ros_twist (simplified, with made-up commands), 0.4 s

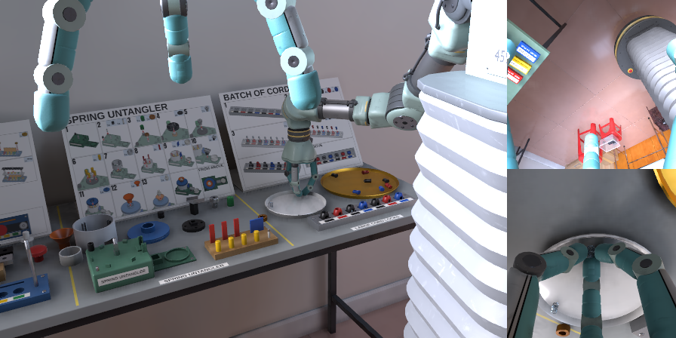R 251 -649 22, 0 0 -100, -49 87 0, 5, tips 0 -13 147, 10 7 148, -6 4 147. L 538 260 497, 0 0 -100, 0 -100 0, 142, tips 0 82 147, 71 -41 147, -71 -41 147. Base. Camera 536 581 553, -12 -93 -34, -99 15 -5

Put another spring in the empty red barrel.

right_twist: {linear: {x: 0.001, y: 0.000, z: 0.020}, angular: {x: 0.00, y: 0.00, z: 0.00}}
right_gripper: {position: 0.000}
right_thumb: {thumb_x: 0.000, thumb_y: 0.012, thumb_z: -0.002}
right_index: {index_x: -0.012, index_y: -0.007, index_z: -0.003}
right_middle: {middle_x: -0.004, middle_y: 0.003, middle_z: -0.003}
left_twist: {linear: {x: 0.000, y: 0.000, z: 0.000}, angular: {x: 0.00, y: 0.00, z: 0.00}}
left_gripper: {position: 0.142}
left_thumb: {thumb_x: 0.000, thumb_y: 0.000, thumb_z: 0.000}
left_index: {index_x: 0.000, index_y: 0.000, index_z: 0.000}
left_middle: {middle_x: 0.000, middle_y: 0.000, middle_z: 0.000}
cmd_vel: {linear: {x: 0.000, y: 0.000}, angular: {z: 0.000}}
